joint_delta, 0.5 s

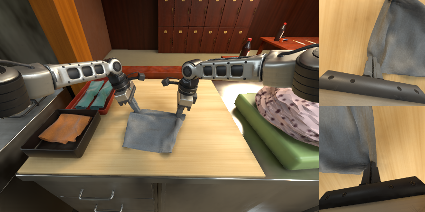R joints 97 17 -116 66 112 -65 -42, 550 -84 15, 1 14 -99, 100 -10 0, 2. L joints 89 20 -105 54 117 -68 -67, 579 102 17, -2 -34 -94, -100 6 0, 2. Torso joints 474. Base. Head 0 40. Camera 125 0 415, 77 0 -64, 0 -100 0

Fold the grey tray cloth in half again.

R546524512556479496525501 L555543490608469524576501 T504 B500500500 E500500
